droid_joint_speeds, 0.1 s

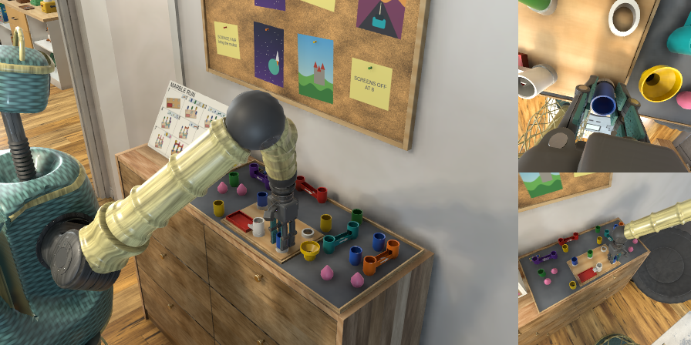R joints 145 32 18 119 -56 -46 47, 654 -270 58, 0 0 -100, -7 -100 0, 33. Torso joints 670. Base. Camera -244 -1204 1026, 57 66 -49, 75 -67 -3

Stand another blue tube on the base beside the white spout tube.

[-0.02, -0.02, -0.01, 0.00, -0.01, 0.03, 0.01, 1.00, 0.000, 0.000, 0.000, 0.00]
